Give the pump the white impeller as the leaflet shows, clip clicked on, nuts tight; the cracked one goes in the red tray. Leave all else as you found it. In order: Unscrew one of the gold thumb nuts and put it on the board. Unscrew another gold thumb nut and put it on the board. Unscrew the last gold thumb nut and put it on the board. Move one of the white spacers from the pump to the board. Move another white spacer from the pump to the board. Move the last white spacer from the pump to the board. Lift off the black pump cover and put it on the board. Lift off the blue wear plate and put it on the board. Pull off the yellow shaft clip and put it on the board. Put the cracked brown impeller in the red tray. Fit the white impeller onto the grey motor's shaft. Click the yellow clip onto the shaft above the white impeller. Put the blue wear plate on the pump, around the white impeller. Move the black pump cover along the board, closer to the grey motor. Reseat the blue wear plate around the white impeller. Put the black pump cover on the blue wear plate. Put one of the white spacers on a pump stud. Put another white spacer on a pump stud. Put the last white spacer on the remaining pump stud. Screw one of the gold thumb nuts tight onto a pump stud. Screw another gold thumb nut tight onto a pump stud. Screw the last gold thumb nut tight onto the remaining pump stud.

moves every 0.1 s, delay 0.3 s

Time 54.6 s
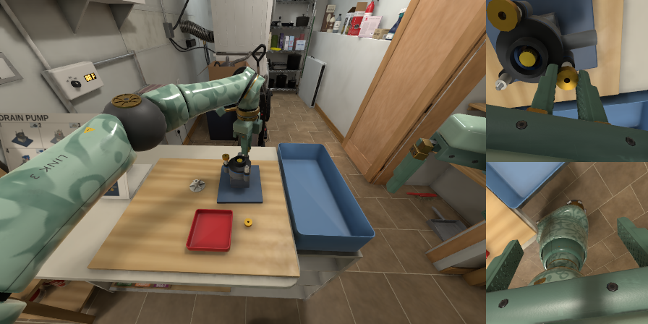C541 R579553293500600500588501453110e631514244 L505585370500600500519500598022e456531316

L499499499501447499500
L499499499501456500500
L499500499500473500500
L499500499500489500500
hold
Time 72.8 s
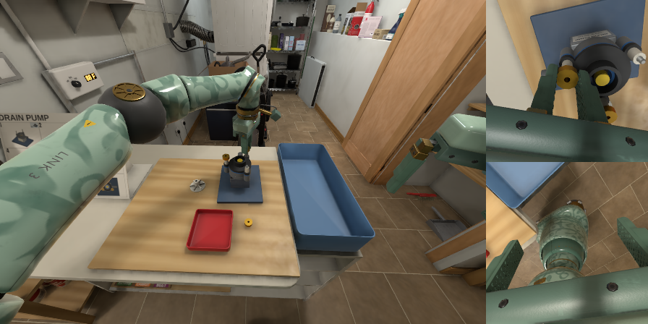C541 R579553293500600500588501453110e631514244 L505585370499600499480499402022e458526316

L500500501501439499500e499505501
L500500501501439499500
L500500501501439499500
L500500501501439499500
L500500501501439500500
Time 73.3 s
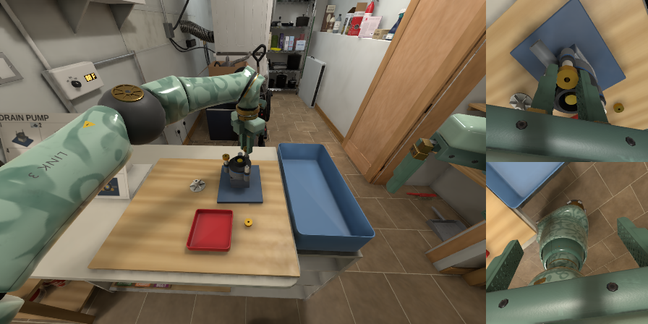C541 R579553293500600501588501453110e631514244 L505585370500600499580500440022e457528316

L500500501501439500500
L500500501502439499500
L500500501502438499500
L499500501501439499500
L499500501501439499500
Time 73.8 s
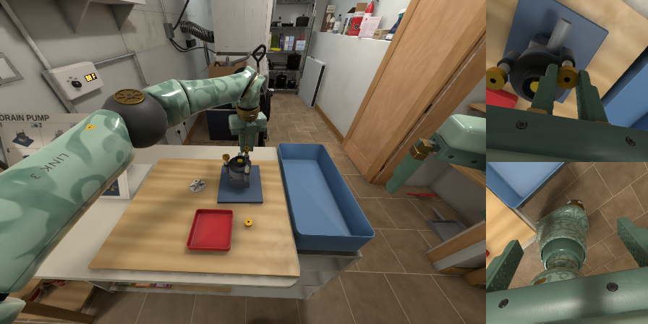C541 R579553293500600501588501453110e631514244 L505585370500600499594501535022e458529316

L499500500501439499500
L499500500501439499500
L500500500501439499500
L500500500500439500500
L500500500500447500500
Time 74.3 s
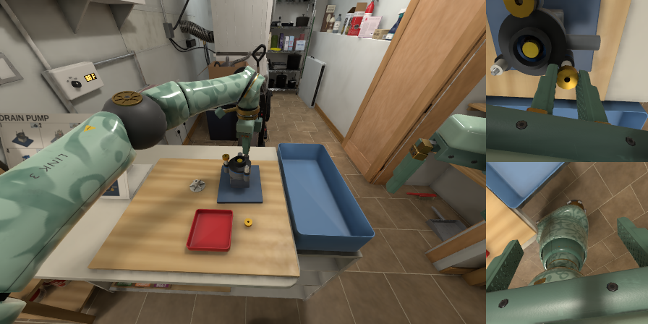C541 R579553293500600500588501453110e631514244 L505585370500600500508500600022e456530316

L500500500501457499500
L499500499501473499500
hold
hold
hold
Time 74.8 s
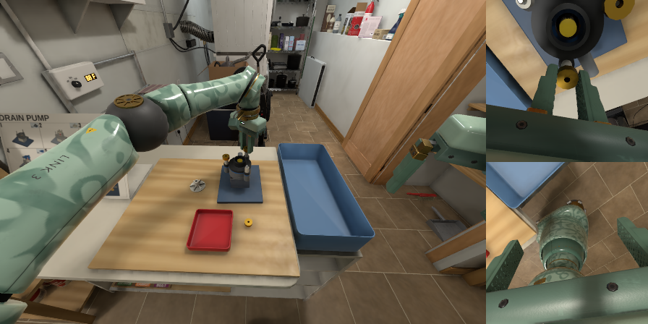C541 R579553293500600500588501453110e631514244 L505585370500600500421500561022e457531317

L500499500
L500497500
L500494500
L500494499
L500495499
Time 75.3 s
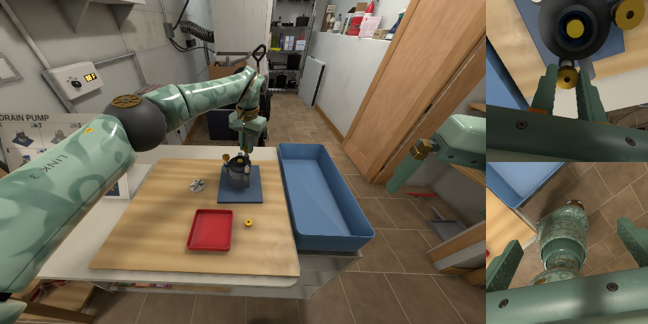C541 R579553293500600500588501453110e631514244 L505584370500600500415500553022e456531317

hold
hold
hold
L500489499500501500500
L501481497500506500500
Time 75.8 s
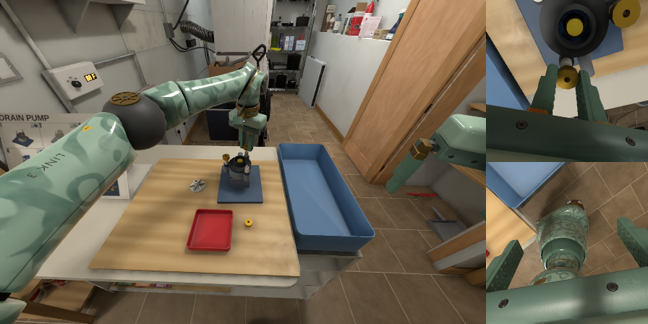C541 R579553293500600500588501453110e631514244 L505583370500600500415500553022e457530316

L504481485500521500500e490490501
L508487471499536501500e481492501
L511493461499546501500
L513497455499551500500
L513499453499553500500
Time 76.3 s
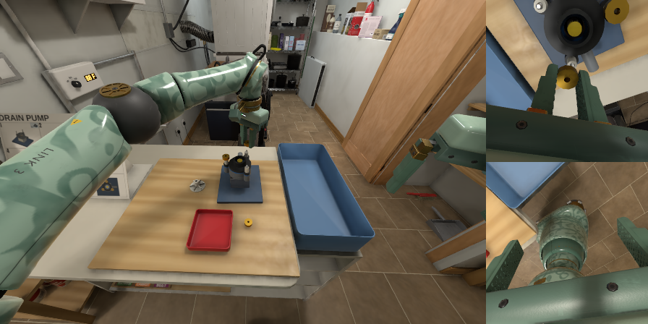C541 R579553293500600500588501453110e631514244 L507576364500600500434499575022e453526316

L513499453499553501500
L513500453499553501500
L513501454499553500500
L512507457498553500500
L510516463499553501500
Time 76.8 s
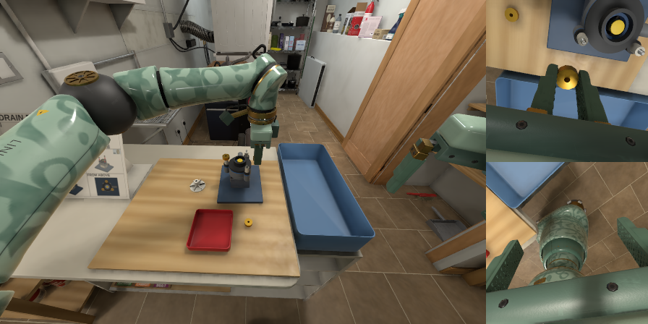C541 R579553293500600500588501453110e631514244 L513575343499600501514499599022e446523317

L507531472499553501500
L505544480499552500500
L503554489499549500500
L501558496500545500500
L500551499500535499500
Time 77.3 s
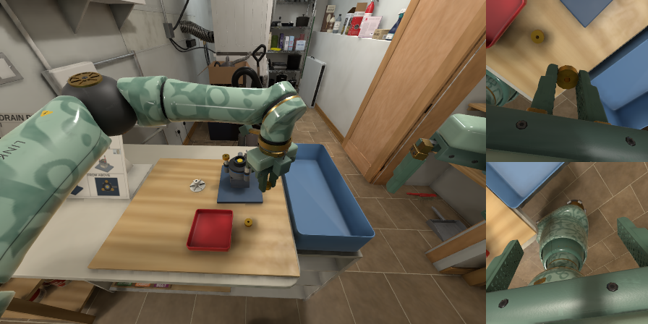C541 R579553293500600500588501453110e631514244 L518588323499600500593501536022e447526317

L499541499500524499500
L499530499501512500500
L499523500501504500500
L500516500
L500510500
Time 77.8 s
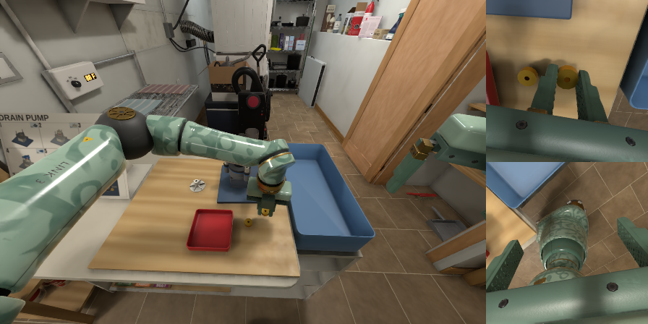C541 R579553293500600500588501453110e631514244 L518611322499600499598500481022e449537318

L500504500
hold
hold
L500500500
hold
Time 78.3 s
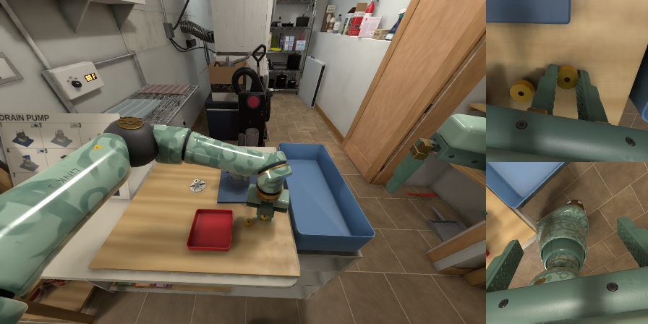C541 R579553293500600500588501453110e631514244 L518617322500600500598500480022e450541318

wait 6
L500499500500500500512
hold
hold
hold
hold
L500495500
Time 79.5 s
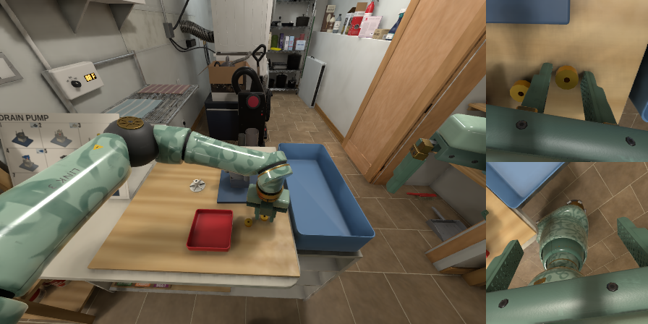C541 R579553293500600500588501453110e631514244 L518617322500600500598500480034e450541318

L499487500
L499472500500506500500
L500457499500515500500
L500445500500524500500
L498438502500531501500
L492440509500539501500
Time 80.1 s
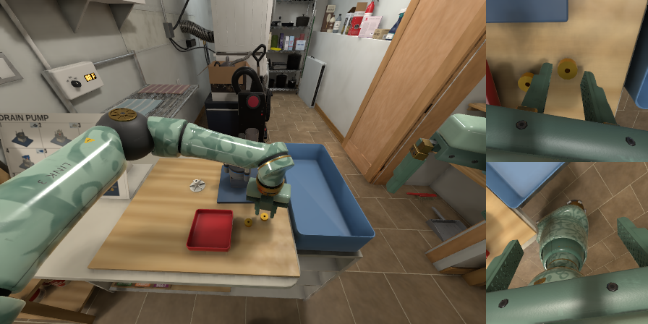C541 R579553293500600500588501453110e631514244 L518606323500600500595500470034e448534318

L485447517500547501500
L477462527499551501500
L470477536499552501500
L465489541500552501500
L462496544500553501500
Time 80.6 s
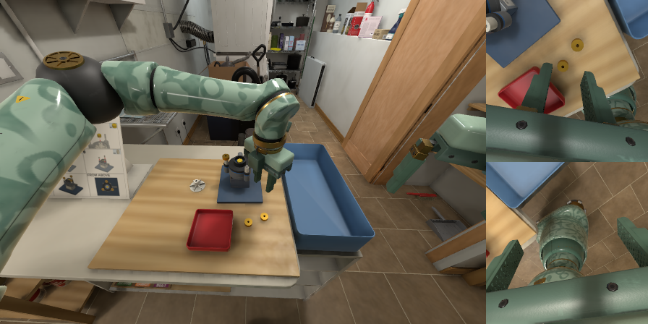C541 R579553293500600501588501453110e631514244 L512578330500600500549500413034e442514315

L464499542500550501500
L467499538500545501500
L473499531501536501500
L480499523501527501500
L487500515500519501500
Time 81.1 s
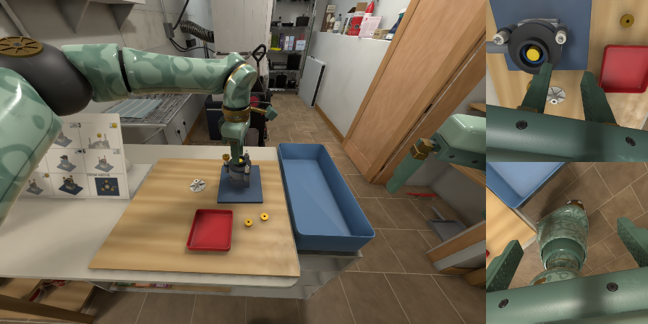C541 R579553293500600501588501453110e631514244 L494575351500600499461499408034e434513313

L492500510500512500500
L495500505500507500500
hold
hold
hold
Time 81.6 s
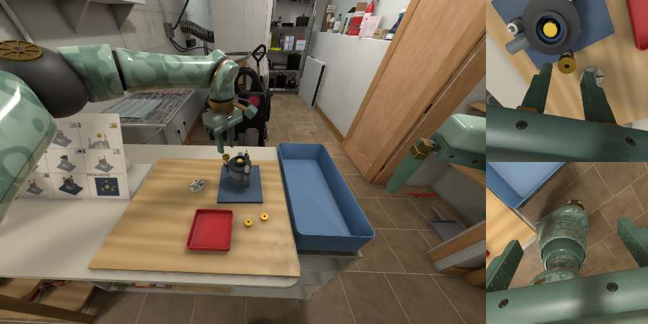C541 R579553293500600500588501453110e631514244 L487575359500600499434500425034e432514314

L500507499501492500500
L500516499501485500500
L500521500500481500500
L500520500500481500500
L500515499500485500500
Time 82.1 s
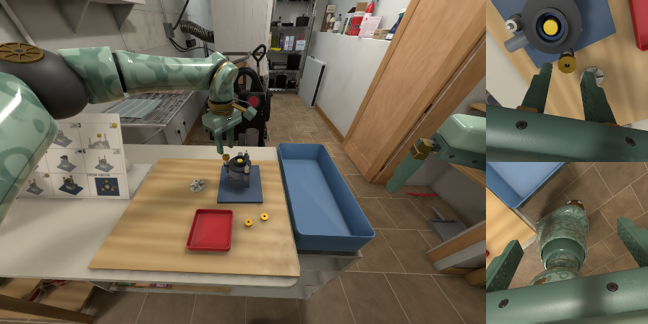C541 R579553293500600501588501453110e631514244 L487577359500600500439500421034e432514314

L499510499500490500480
hold
hold
hold
L500501499501498500500
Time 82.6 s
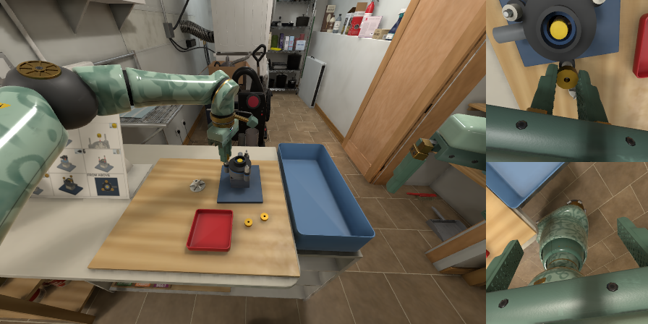C541 R579553293500600501588501453110e631514244 L487585359499600500462499407022e432519315

L500501499501486499490
L500501499500471499500
L500501499500456499500
L500501499501447499500
L500501499501443499500
L500501499501443499500
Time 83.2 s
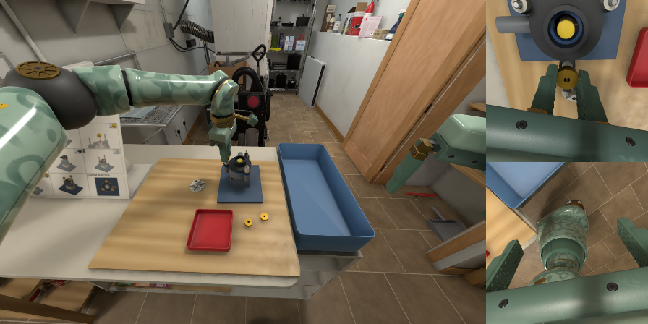C541 R579553293500600500588501453110e631514244 L487585359500600500490500400022e432520315

L500501499501443499500
L500501499501442499500
L500501499501442499500
L500501499500443499500
L500501499500443499500
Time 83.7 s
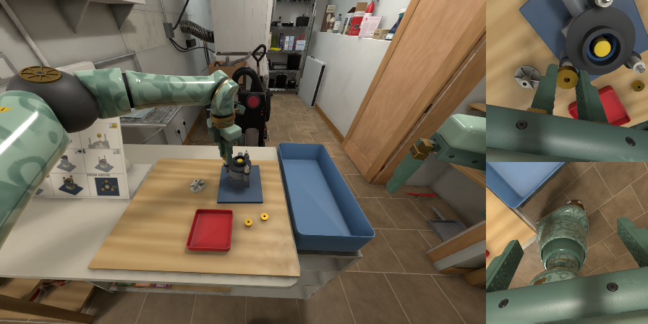C541 R579553293500600500588501453110e631514244 L487585360500600500581500441022e431522316

L500501499500442499500
L500501499500442499500
L500501499501443499500
L500501499501443499500
L500501499500442499500
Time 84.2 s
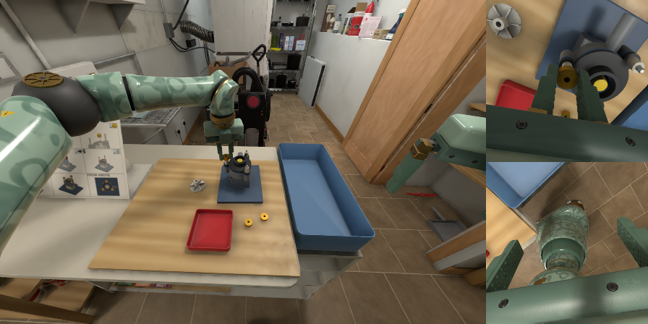C541 R579553293500600500588501453110e631514244 L487585360499600500591501541022e430524316

L500501499500442499500
L500501499501443499500
L501501499501443499500
L501501499501444499500
L500501499501451499500
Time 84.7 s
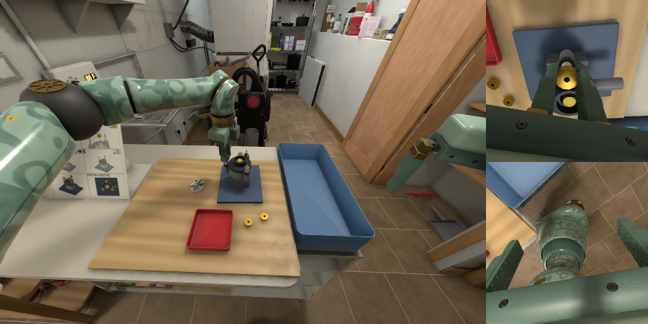C541 R579553293500600500588501453110e631514244 L487585360499600500519501598022e430526316

L500501499501461499500
L500501499501478499500
hold
hold
L500501499500500500500
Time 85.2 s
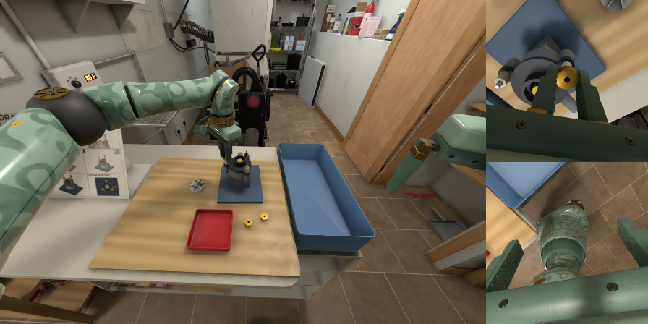C541 R579553293500600500588501453110e631514244 L487585359499600499431500572022e429529317

hold
L500500500
hold
hold
hold
L500500500500500500500
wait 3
L500500500500500500510
L500500500500500500509
hold
L500500499500510500500
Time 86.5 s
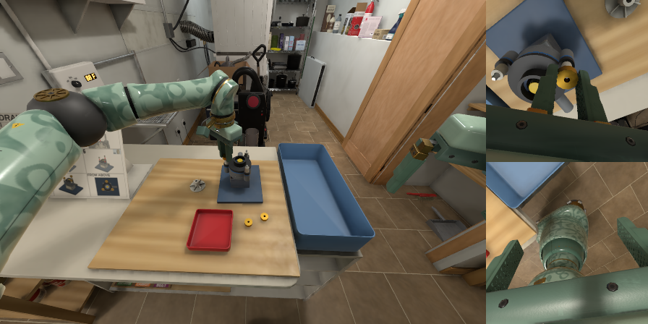C541 R579553293500600501588501453110e631514244 L487585360500600500429500570032e429529317

L500500499500525500500
L500500499500540500500
L500500499500552501500
L500500500500559501500
L500500499499561501500
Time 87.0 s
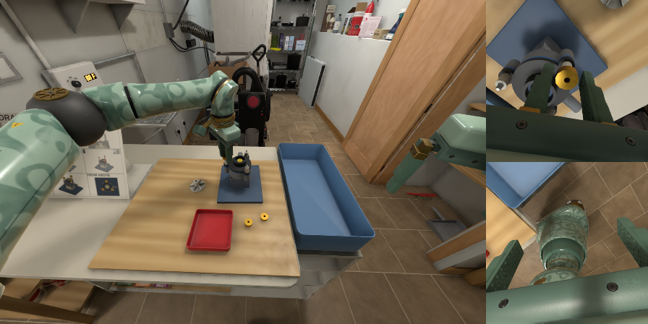C541 R579553293500600500588501453110e631514244 L487585360500600500448500585031e429528317

L500499500500561500500
L500499500500561500500
L500499500500561501500
L500500499500561501500
L500499499499561501500
